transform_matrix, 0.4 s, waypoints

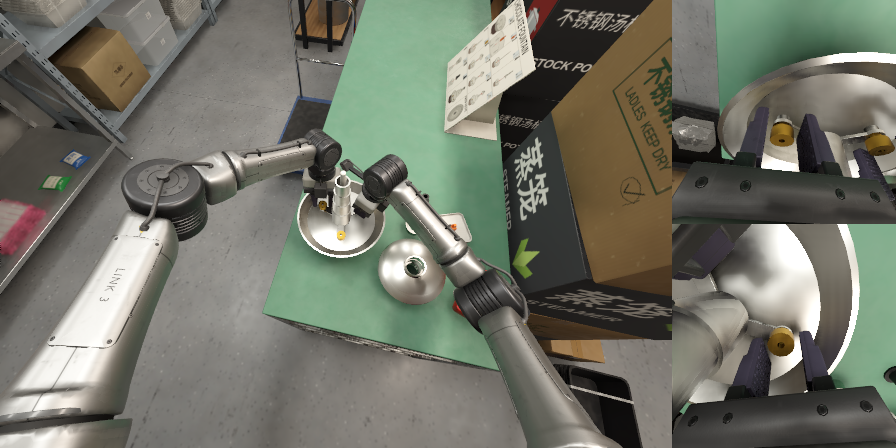R 579 -55 90, 10 16 -98, 86 -51 0, 33. L 595 64 89, -20 1 -98, -2 -100 0, 33. Base. Camera 221 4 716, 43 3 -90, 6 -100 0
right matrix: 0.504 0.858 0.098 0.579 0.842 -0.514 0.163 -0.055 0.190 0.000 -0.982 0.090; gripper: 0.033
left matrix: 0.981 -0.016 -0.195 0.595 -0.015 -1.000 0.006 0.064 -0.195 -0.003 -0.981 0.089; gripper: 0.033
base: 0.000 0.000 0.000

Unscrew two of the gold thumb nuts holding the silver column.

right matrix: 0.504 0.858 0.098 0.578 0.842 -0.514 0.163 -0.055 0.190 0.000 -0.982 0.089; gripper: 0.000
left gripper: 0.000
